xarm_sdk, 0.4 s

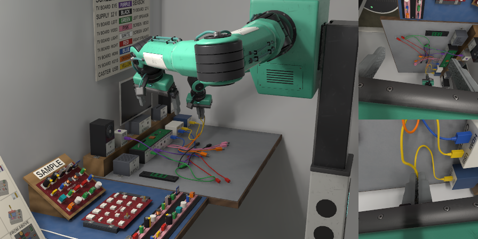R 519 -518 118, 4 -46 -89, 100 8 0, 2. L 377 306 389, 3 -51 -86, 99 -10 10, 110. Base. Camera -226 1705 803, 34 -89 -29, -93 -36 1
right.set_servo_cartesian([518.7, -518.4, 117.8, -179.8, 27.5, 94.8])
right.set_gripper_position(19)
left.set_servo_cartesian([376.6, 305.7, 389.1, 173.5, 29.9, 81.0])
left.set_gripper_position(850)
base.move(0.0, 0.0, 0.0)

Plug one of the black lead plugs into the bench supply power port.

right.set_servo_cartesian([529.4, -591.3, 153.6, -179.7, 25.9, 92.9])
right.set_gripper_position(3)
left.set_servo_cartesian([376.7, 305.5, 389.2, 173.5, 29.9, 81.0])
base.move(-0.1, 0.0, 0.0)
